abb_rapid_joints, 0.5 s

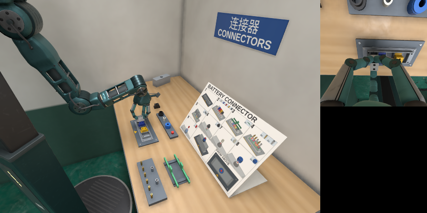R joints 50 10 99 35 -93 122, 362 -242 868, -5 4 -100, -96 -28 4, 19, tips 0 -9 152, 7 4 152, -31 18 153. Torso joints 745. Base. Camera -267 -642 1432, 75 35 -56, 41 -91 -2
MoveAbsJ [50.1,9.8,99.1,35.1,-93.2,122.0], vmax, fine, tool0;
g_MoveTo 18.7;
Set_thumb [0.0,-8.6,151.6];
Set_index [7.3,4.2,151.8];
Set_middle [-31.2,18.0,153.4];
Set_torso [745.0];
Set_base [0.0,0.0,0.0];

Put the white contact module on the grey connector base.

MoveAbsJ [50.1,9.1,94.3,35.1,-88.6,118.8], vmax, fine, tool0;
g_MoveTo 4.0;
Set_thumb [0.0,-3.5,149.0];
Set_index [2.6,1.5,149.1];
Set_middle [-20.7,11.7,150.4];
